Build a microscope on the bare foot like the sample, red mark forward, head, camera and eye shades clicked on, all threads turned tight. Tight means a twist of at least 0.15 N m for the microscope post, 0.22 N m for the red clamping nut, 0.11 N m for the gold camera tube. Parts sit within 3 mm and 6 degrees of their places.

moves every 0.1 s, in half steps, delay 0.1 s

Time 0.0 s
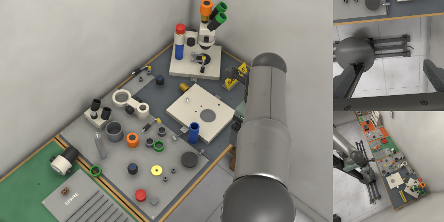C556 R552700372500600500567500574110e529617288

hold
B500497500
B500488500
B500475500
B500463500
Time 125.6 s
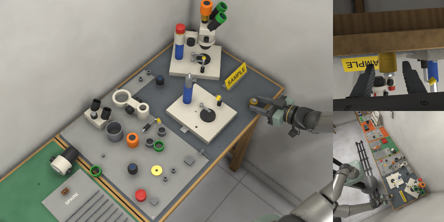C556 R582769443427536559438501422043e644678358

R494456450503476477500
R463476450504464466500
R441492452505458460500
R436496454506456458500
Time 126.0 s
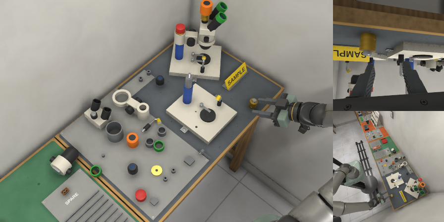C556 R578762432425550544456514411043e637661355

R438496455504456457500
R438496455503456459500
R440496454503458459500
R442494455506458458500
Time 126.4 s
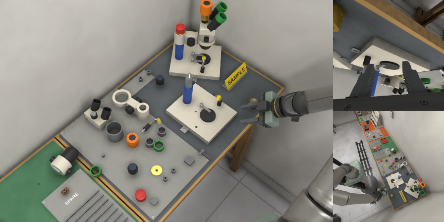C556 R564761422433571523494525403043e618646359

R444494456506456458500
R444494456503456459500
R444492456503458459500
R446492457506458458500
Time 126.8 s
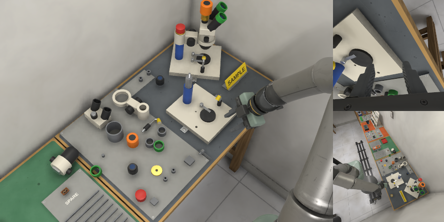C556 R551760413454589507533524409043e594634359

R447492459506458458500
R446492461504458457500
R449490463505460460500
R455492466505462464500
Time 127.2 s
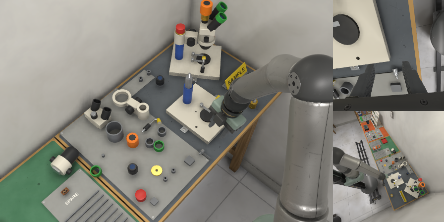C556 R540758404484599500566511426043e568627354

R466504474502472474500
R480518487501484485500
R491520495
R496510498499498497500
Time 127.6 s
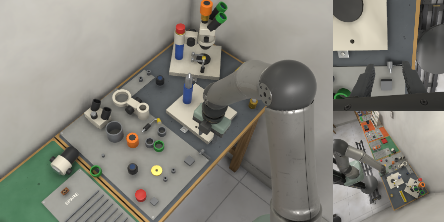C556 R534759399500600501579500439043e554627350

hold
R500500500
R500502500500500500483
R498514495
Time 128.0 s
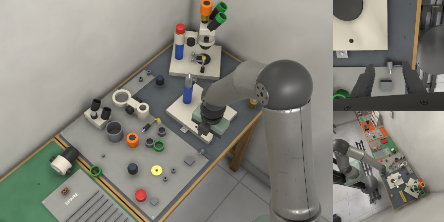C556 R533760399501600500579500439043e552627350

R493532487502500501500
R491550487
R494562490
R498558495
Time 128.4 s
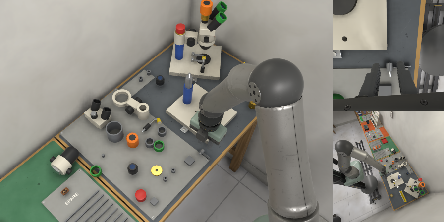C556 R532768397501600501579500439026e550630354

R499544497
R500524500
R500508500
hold
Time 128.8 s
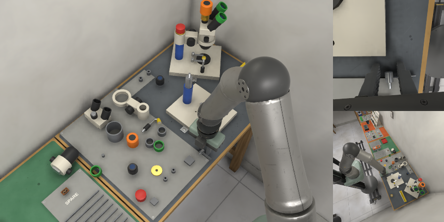C556 R532776397501600501579500439026e546636360

hold
R500500500500500500473
hold
hold
hold
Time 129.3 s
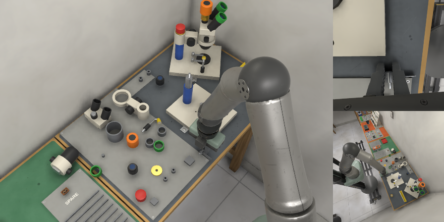C556 R532776397500600501579500439012e546636360

hold
R499488502e509492496
R497472501501502498500e511482483
R485468508504508493500e480484469
R463474519510512485500
